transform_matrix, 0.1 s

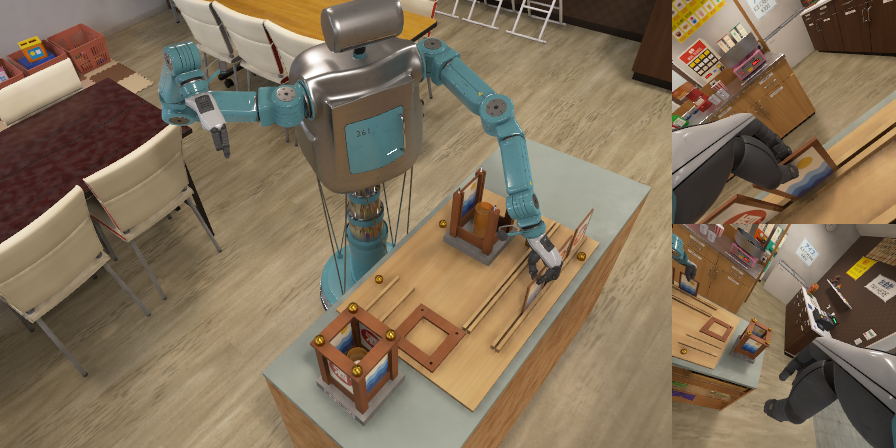R 240 -469 1355, 1 0 -100, 100 0 1, 20, tips 15 22 124, 15 71 126, 7 43 74. L 699 192 938, 4 -10 -99, -93 -38 0, 0, tips 16 -37 124, 22 -51 126, 4 -52 125. Base. Camera 1279 -565 2101, -65 22 -73, 42 90 -10
right matrix: -0.004 1.000 0.009 0.240 1.000 0.004 0.003 -0.469 0.003 0.009 -1.000 1.355; gripper: 0.020; thumb: 0.015 0.022 0.124; index: 0.015 0.071 0.126; middle: 0.007 0.043 0.074
left matrix: 0.377 -0.925 0.038 0.699 -0.920 -0.379 -0.099 0.192 0.106 0.003 -0.994 0.938; gripper: 0.000; thumb: 0.016 -0.037 0.124; index: 0.022 -0.051 0.126; middle: 0.004 -0.052 0.125
base: 0.000 0.000 0.000

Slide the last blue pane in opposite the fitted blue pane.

right matrix: -0.004 1.000 0.009 0.241 1.000 0.004 0.003 -0.470 0.003 0.009 -1.000 1.355; gripper: 0.021; thumb: 0.016 0.022 0.124; index: 0.016 0.071 0.126; middle: 0.006 0.043 0.073
left matrix: 0.377 -0.925 0.037 0.699 -0.920 -0.379 -0.100 0.192 0.106 0.003 -0.994 0.958; thumb: 0.017 -0.054 0.118; index: 0.020 -0.040 0.120; middle: 0.004 -0.047 0.123
